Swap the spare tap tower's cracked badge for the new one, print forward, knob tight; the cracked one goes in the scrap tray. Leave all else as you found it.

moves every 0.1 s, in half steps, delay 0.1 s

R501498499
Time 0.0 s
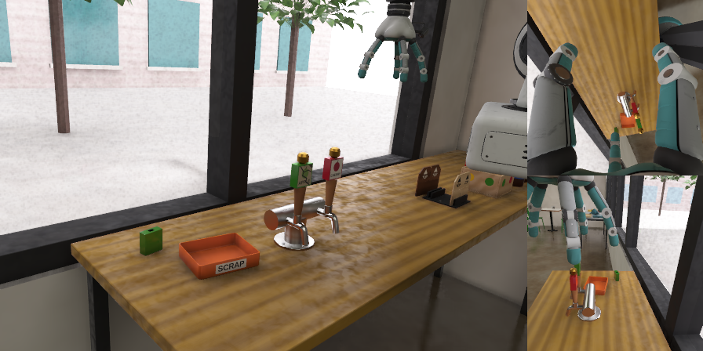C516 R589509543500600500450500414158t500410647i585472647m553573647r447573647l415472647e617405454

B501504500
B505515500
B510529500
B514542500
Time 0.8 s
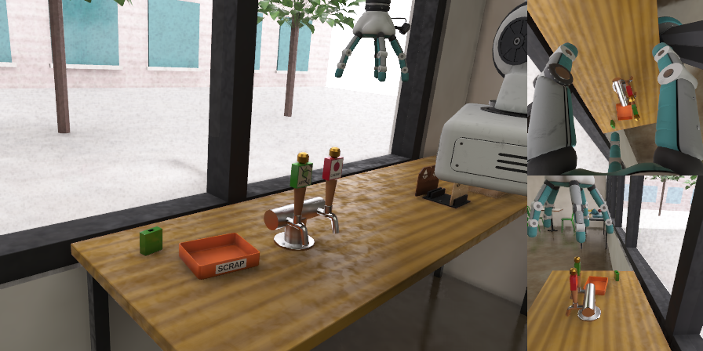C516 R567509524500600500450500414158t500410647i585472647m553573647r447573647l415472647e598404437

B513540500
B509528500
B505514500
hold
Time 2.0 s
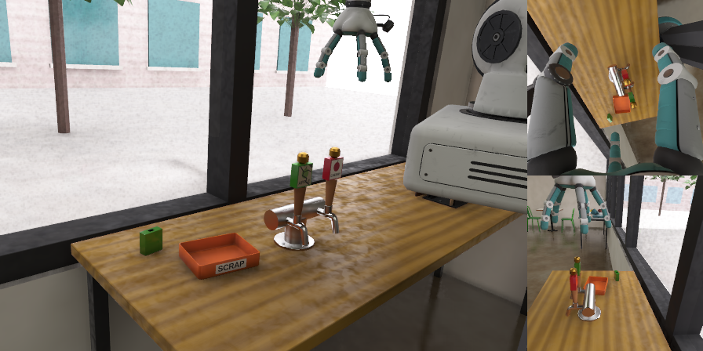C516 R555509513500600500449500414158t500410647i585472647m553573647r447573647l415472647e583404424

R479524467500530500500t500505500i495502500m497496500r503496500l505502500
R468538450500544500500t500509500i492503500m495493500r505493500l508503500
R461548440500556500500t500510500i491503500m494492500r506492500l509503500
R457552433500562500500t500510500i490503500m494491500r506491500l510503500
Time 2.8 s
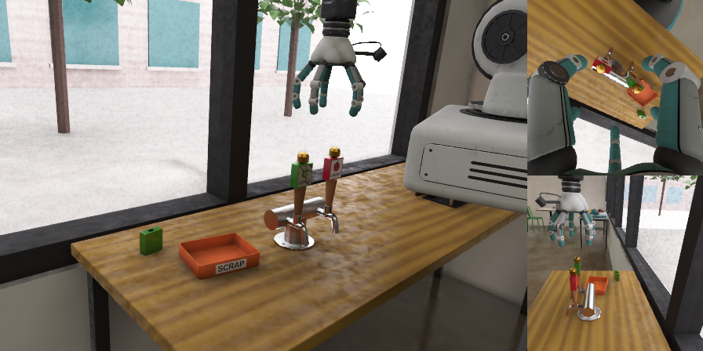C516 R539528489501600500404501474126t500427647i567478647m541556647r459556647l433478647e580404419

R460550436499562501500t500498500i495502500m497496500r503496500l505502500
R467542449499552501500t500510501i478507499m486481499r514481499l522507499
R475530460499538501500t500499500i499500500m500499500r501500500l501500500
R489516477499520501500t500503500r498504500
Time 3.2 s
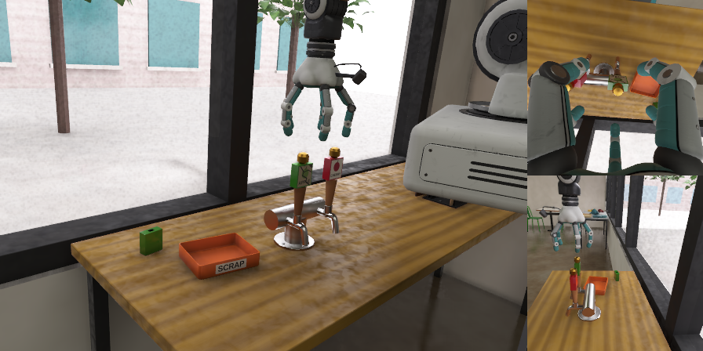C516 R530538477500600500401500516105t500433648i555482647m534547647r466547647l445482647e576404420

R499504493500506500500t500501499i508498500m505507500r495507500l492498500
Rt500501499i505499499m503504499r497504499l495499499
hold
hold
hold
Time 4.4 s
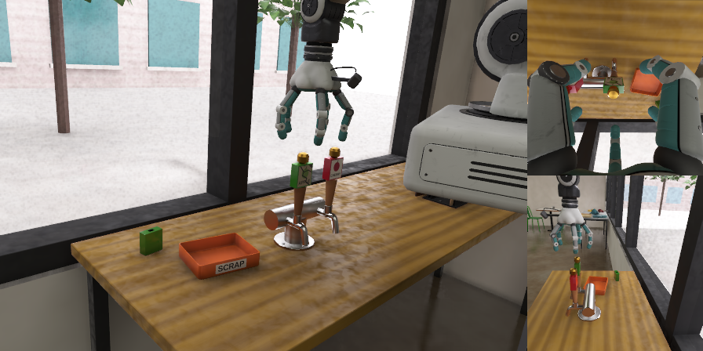C516 R529539475500600500402500521118t500433646i564480646m540554646r461554646l436480646e575405420

R498506507500568500500t500509500i493502500m495494500r504494500l507502500
R497508508501596501500t500512500i490503500m494492500r506491500l510503500
R497510508501602501500i489503500m493491500r507490500l511503500
R498512510500604500500t500505500i488504500m493490500r507490500l512504500
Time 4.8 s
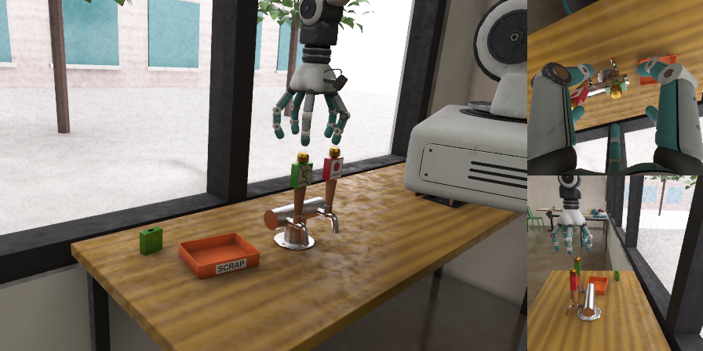C516 R528541476500600500421500561104t500441647i558481646m536549646r464549646l442481646e574405421

R498512510500604500500t500505500i488504500m493490500r507490500l512504500
R497510508500604500500t500507500i489504500m493490500r507490500l511504500
R498510507500604500500t500510500i489504500m493491500r507490500l511504500
R500512506501604501500t500511500i489503500m493491500r507491500l511504500
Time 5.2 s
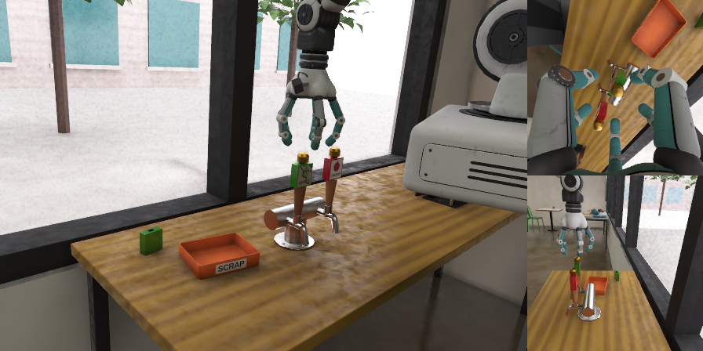C516 R528544478501600500489500599080t500449647i545486646m528538646r472538646l455486646e571406424

R500512503501604501500t500511500i489503500m493491500r507491500l511503500
R501512501500604500500t500511500i490503500m494492500r506492500l510503500
R501514501500604500500t500511500i496502500m497496500r503496500l505501500
R501514501501604501500t500505500i496501500m498497500r502497500l504501500
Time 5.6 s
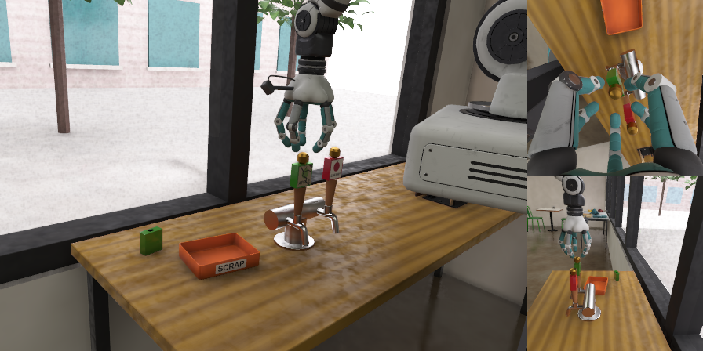C516 R527547479500600500564500577054t500462647i532489647m520528647r480527647l468489647e569408427

R503514500501606501500t500501500i499500500l501500500
R503514500500606500500t500505498i491503497m495492497r506492497l509503497
R501514499500604500500t500502500i499500500m499499500r500499500l501501500
R501512499500604500500t500504499i496502499m497496499r503496499l504502499
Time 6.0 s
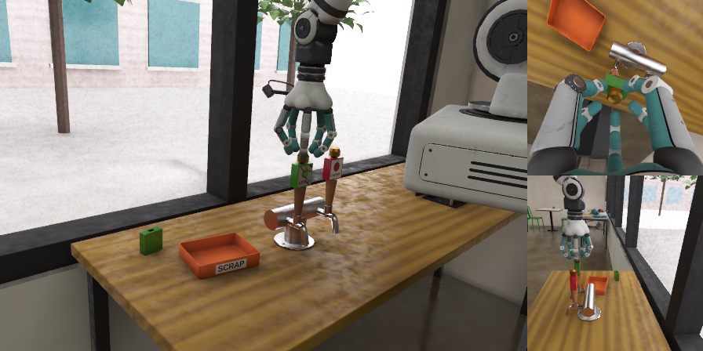C516 R527550479500600500600500507044t500468646i528491646m517524646r483524646l472491646e568409429

R503512500500604500500t500499501i503499501m502503501r498503501l497499501
R503510500500580500500
R501504499500538500500
hold
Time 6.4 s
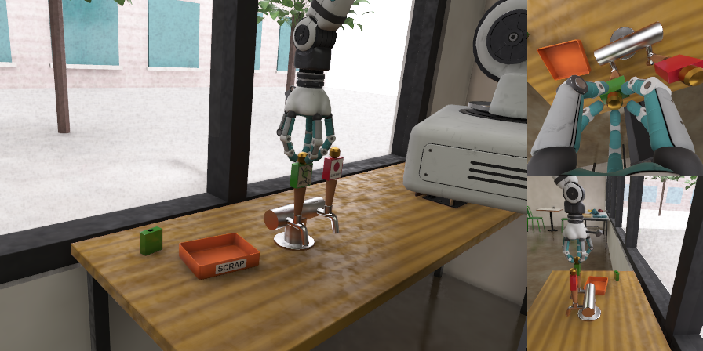C516 R527553479500600500579500439041t500470646i527491646m517523646r484523646l473491646e566410431

hold
R503498500
Rt500503500i498501500m498498500r501498500l502501500
R503498497500498500500t500505500i496501500m498497500r502497500l504501500
Rt500505500m498497500r502497500
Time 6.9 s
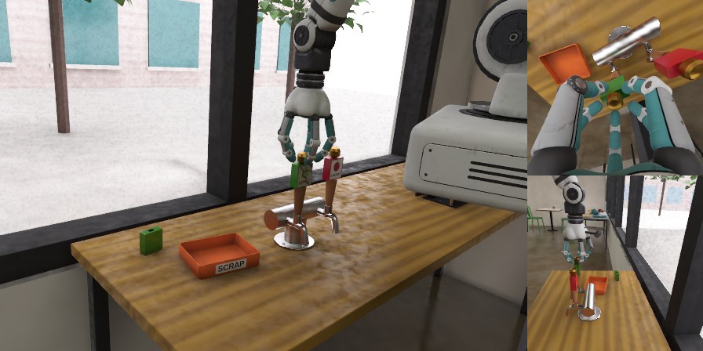C516 R527553479500600500577500436042t500471647i528491646m517524646r483523646l473491646e566410431

R501498499501498501500t500505500i496501500m498496500r502497500l504501500
R503498500501496501500t500505500i496501500m498496500r502497500l504501500
Rt500505500m497497500r503497500
R503498500500496500500t500505500i496501500m497497500r503496500l504501500
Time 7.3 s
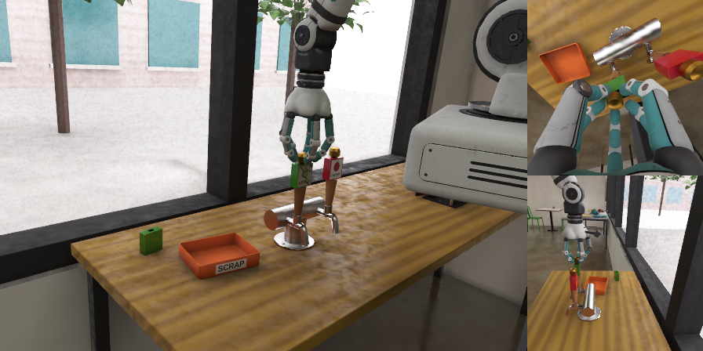C516 R527553479500600500578500438031t500478647i523492646m515520646r485520646l477492646e566410430

R501498499500492500500t500505500i496501500m497497500l504501500
R501498499500468500500t500501500i496501500m498496500r502496500l504502500
R503498500500430500500t500499499i496502500m497496500r503496500l504502500
R504498499500406500500t500499499i496502500m497496500r503496500l502501500
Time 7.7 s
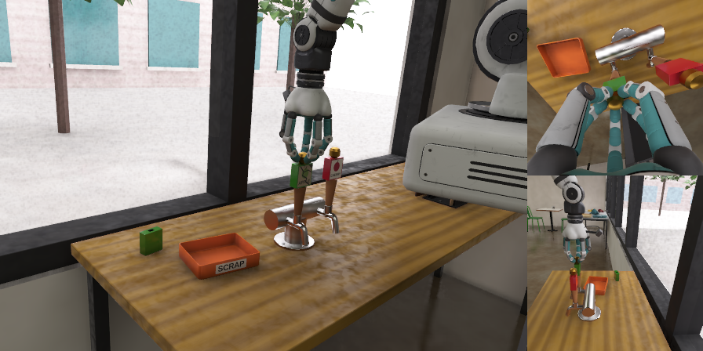C516 R527553479500600500589500454024t500481647i519493646m512517647r488516647l481493647e566410430

R503498500500398500500t500506497i495502497m497495497r504496497l506502497
R501498499500396500500t500517492i481506488m489484488r512485488l519506488
R501498499500396500500t500525485i469510477m482474477r519475477l531510477
R503496500500398500500t500527483i466510473m480472473r521472473l533511474
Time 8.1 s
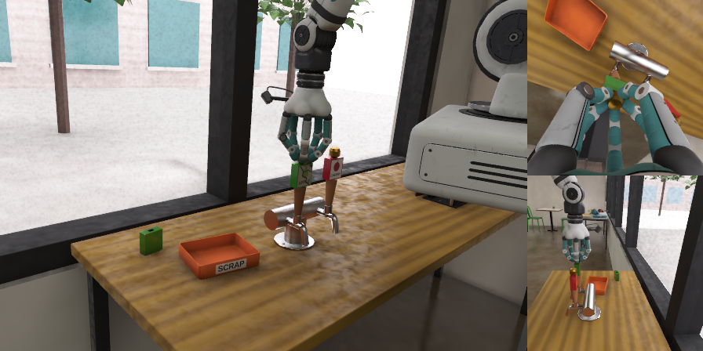C516 R527553479500600500595500530019t500482646i518495646m510515646r489514646l483495646e566410430

R503494500500398500500l532510474
R503494500500396500500t500525483r521473474l532509475
R503492500500396500500
R503492500500398500500
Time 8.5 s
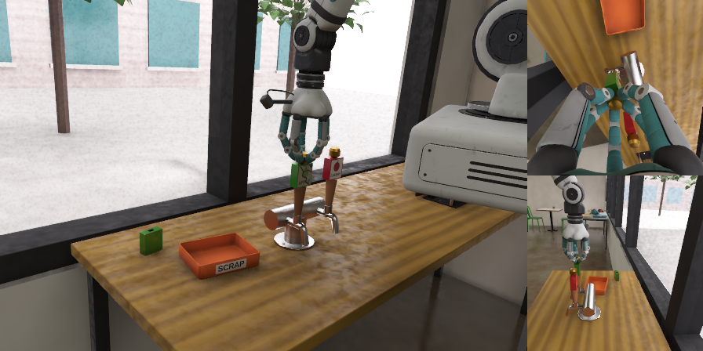C516 R527553479500600500546500589018t500483646i517495645m510514646r489514646l483495645e566410430

R503492500500398500500
R503492500500396500500
R503492500500396500500
R503492500500398500500r522474474l532508475
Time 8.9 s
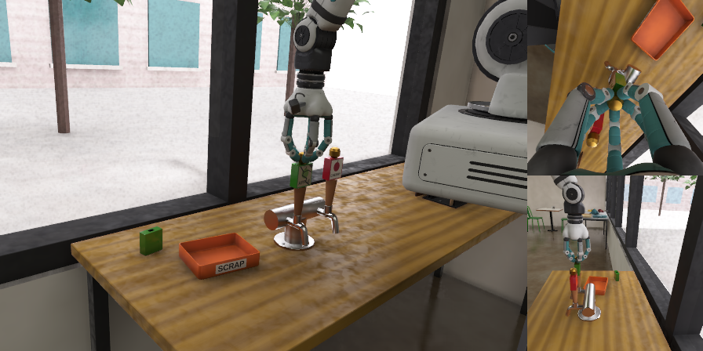C516 R527553479500600500469500595018t500483646i517495645m510514646r489514646l483495645e566410430

R503492500500398500500
R503492500500396500500
R503492500500396500500
R501492499500398500500
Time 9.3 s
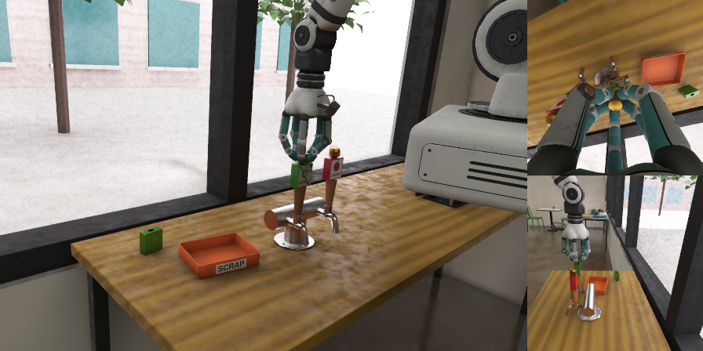C516 R527553479500600500410500544018t500483646i517495645m510514646r489514646l483495645e566410430

R501490499500398500500
R501490499500396500500
R501490499500396500500
R501490499501396501500
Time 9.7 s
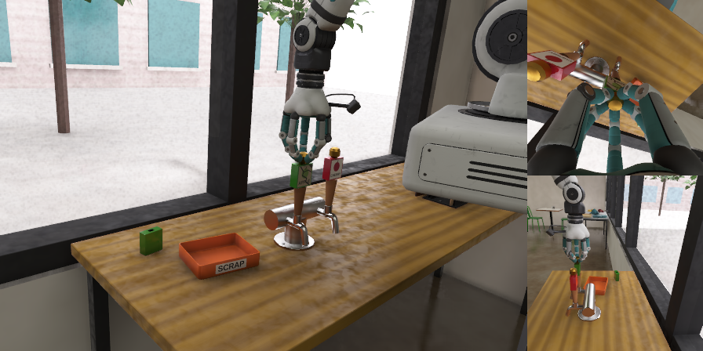C516 R527553479500600500405500467018t500483646i517495645m510514646r489514646l483495645e566410430

R501490499501396501500
R501490499500398500500
R501490499500398500500
R501490499500396500500i468510475m480473474r523474474
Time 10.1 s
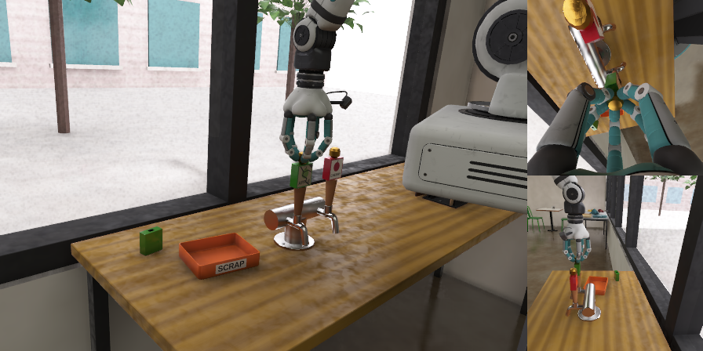C516 R527553479500600500457500410018t500483646i517495645m510514646r489514646l483495645e566410430

R501490499500396500500
R501490499500398500500
R503488497500408500500
R503488497499444501500
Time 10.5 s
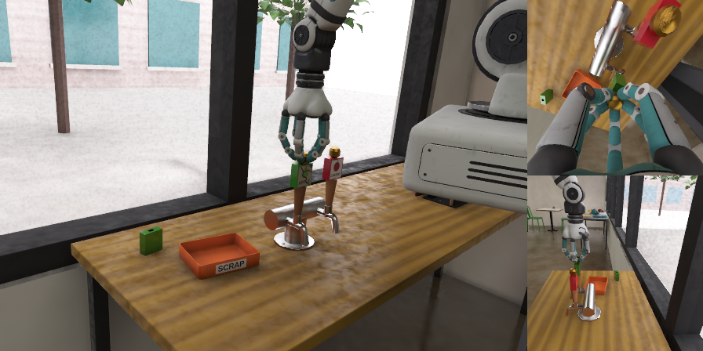C516 R527553479500600500533500406018t500483646i517495645m510514646r489514646l483495645e566410430

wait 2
Rt500524484i469509476m480474475r521475475l531507477
R503490500t500512493i483505490m490486490r512487490l516504490
R503492500500502500500t500499500i499500500m500499500r501500500l501500500
R503492500500504500500i501500500m501500500r500501500l499500500
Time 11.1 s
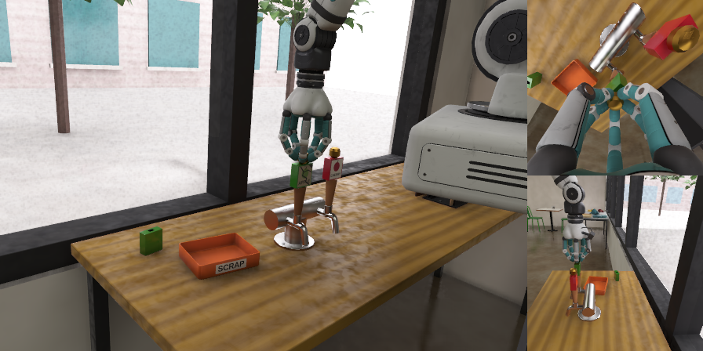C516 R527553479500600500548500412019t500483646i517495645m510515646r489514646l483495645e567410430

R503494500500504500500m500500499
R503498500500508500500t500500499i500500499m500500499r500500499l500500499
R501500499500518500500t500499499i501500499m500501499r500500499l500500499
R501500499500552500500t500495499i505498499m503504499r498503499l496498499
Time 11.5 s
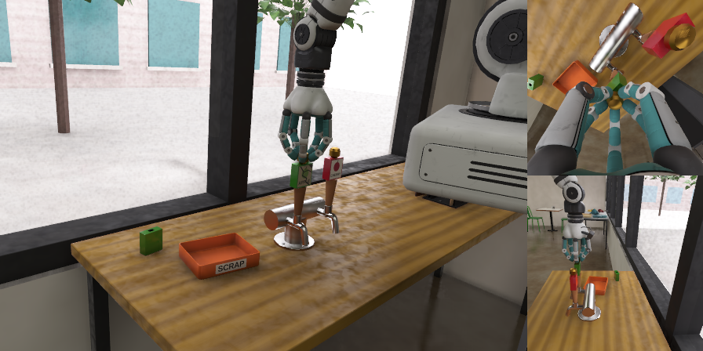C516 R527553479500600500544500410024t500481646i519495646m512516646r487516647l480495646e567410430

R503498500500586500500t500492500i508497500m505506500r496506500l493497500
R504498499500600500500i507497501m504506500r496506500l493496500
R504498499500602500500t500496501i503498502m502503501l496498501
R501498499500604500500
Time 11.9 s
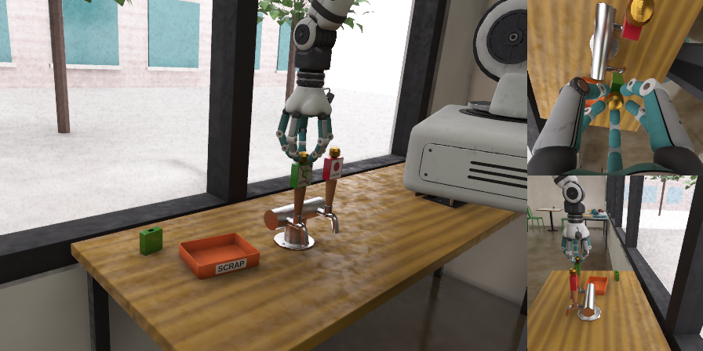C516 R527553479500600500490500401036t500474646i526492646m515521646r485521646l475492646e567410430

R501498499500604500500r500500501
R501500499500602500500
R503500500500602500500
R503498500500604500500
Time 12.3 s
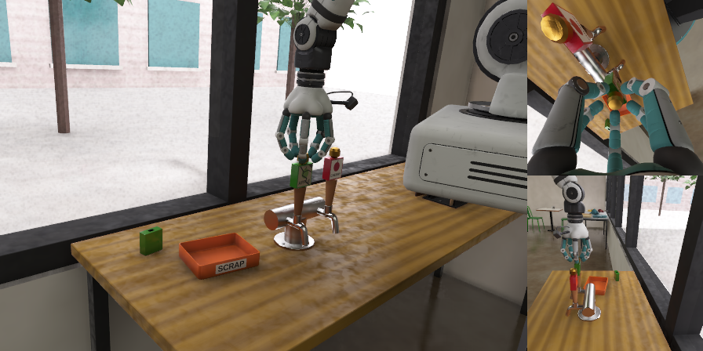C516 R527553479500600500422500438039t500472646i526492647m516522647r483522647l474491646e567410430

R503498500500604500500
R501498499500602500500
R501498499500602500500
R503498500500602500500
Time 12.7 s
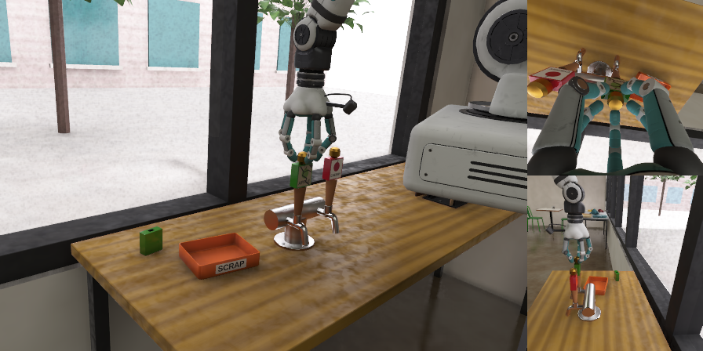C516 R527553479500600500401500512039t500472646i526492647m516522647r484522647l474491646e566410430

R503498500500604500500
R503498500500604500500
R501498499500602500500
R501498499500602500500
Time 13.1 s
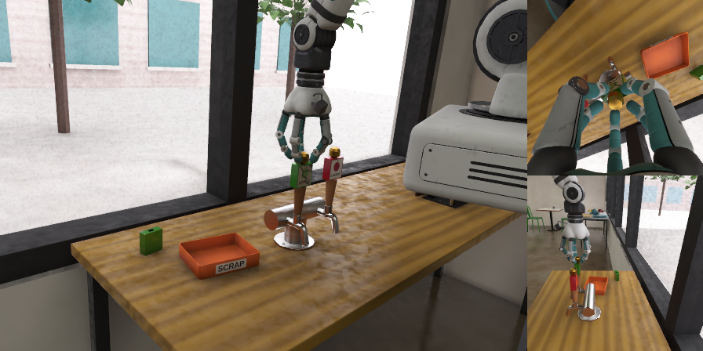C516 R527553479500600500439500579039t500472646i526492647m516522647r484522647l474491646e566410430

R503498500501604501500
R503498500501604501500
R503498500500602500500
R501500499500602500500
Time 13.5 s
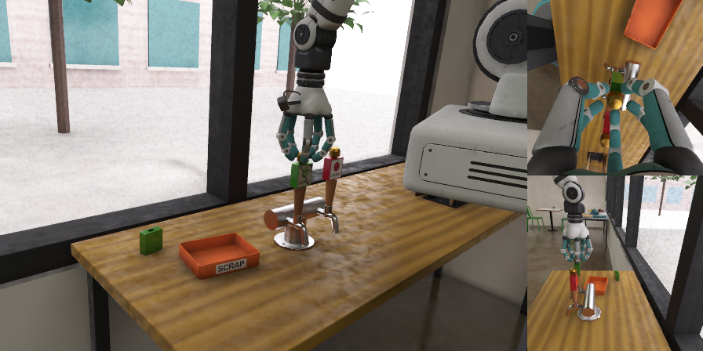C516 R527553479500600500514500599039t500472646i526492647m516522647r484522647l474491646e567410430

R501500499500602500500
R503498500500602500500
R503498500500604500500
R503498500500604500500
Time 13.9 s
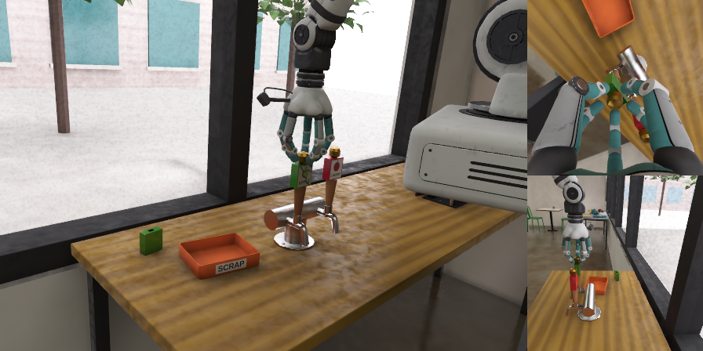C516 R527553479500600500580500560039t500472646i526492647m516522647r484522647l474491646e566410430

R503498500501602501500
R501498499501602501500
R501498499500604500500
R501498499500604500500
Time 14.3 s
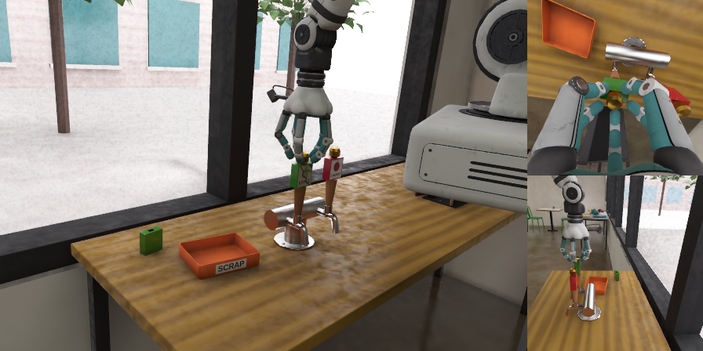C516 R527553479500600500599500485039t500472646i526492647m516522647r484522647l474491646e567410430

R503498500500576500500
R503498500500532500500
hold
hold
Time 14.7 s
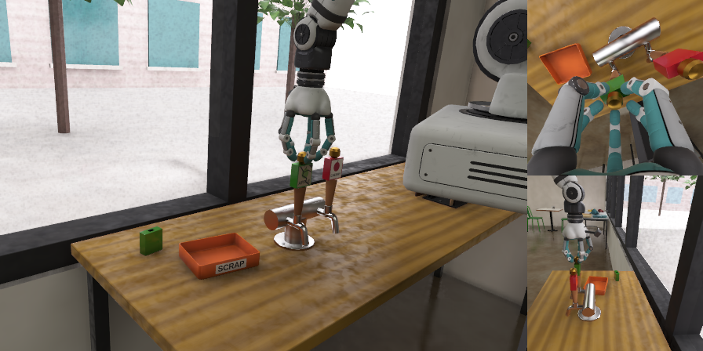C516 R527553479500600500577500436039t500472646i526492647m516522647r484522647l474491646e567410430

Rt500502500i497501499m499498500r502498499l502501500
R501500499500498500500t500505500i494502499m497496500r504495499l504501500
Rr504496500l504501500
R503498500500496500500t500505500i495501500m497496500r503496500l505501500
R503498500500492500500t500505500i496501500m497496500r503496500l505502500
